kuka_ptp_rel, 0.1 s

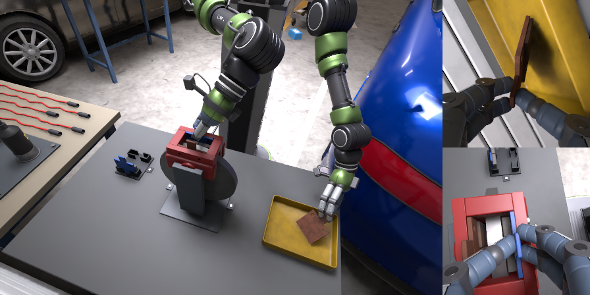R joints -39 25 69 -40 -84 -148, 539 15 288, -14 -46 -88, -99 7 12, 0, tips 0 -7 145, 12 9 146, -12 9 146. L joints 31 5 51 5 -28 -64, 535 398 71, 85 -17 -50, -35 53 -77, 0, tips 0 6 144, 12 -10 145, -12 -10 146. Torso joints 836. Base. Camera 913 181 675, -64 -18 -74, -31 95 3

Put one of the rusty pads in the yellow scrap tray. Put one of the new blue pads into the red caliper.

R: PTP_REL {A1 0.01, A2 0.04, A3 -0.07, A4 0.01, A5 0.03, A6 0.00}
R: GRIP(0.1)
R: SET_thumb({thumb_x 0.0, thumb_y -2.3, thumb_z 0.2})
R: SET_index({index_x 0.0, index_y 2.1, index_z 0.1})
R: SET_middle({middle_x 0.0, middle_y 2.1, middle_z 0.1})
L: PTP_REL {A1 0.20, A2 -0.03, A3 -0.03, A4 0.20, A5 0.03, A6 -0.36}
L: SET_index({index_x 0.0, index_y -2.1, index_z 0.0})
L: SET_middle({middle_x 0.0, middle_y -2.2, middle_z 0.1})
